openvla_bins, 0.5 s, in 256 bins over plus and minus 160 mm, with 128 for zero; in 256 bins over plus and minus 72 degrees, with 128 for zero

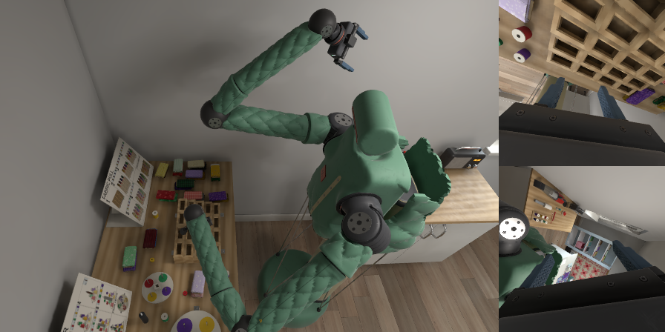R 393 -412 1058, 76 21 61, 37 -92 -15, 110. L -202 320 1417, 17 54 82, -32 -76 57, 64. Base. Camera 1462, 10 -64 -76

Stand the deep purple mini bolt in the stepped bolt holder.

128 122 135 127 128 128 255 128 124 131 128 128 128 148 133 42 124
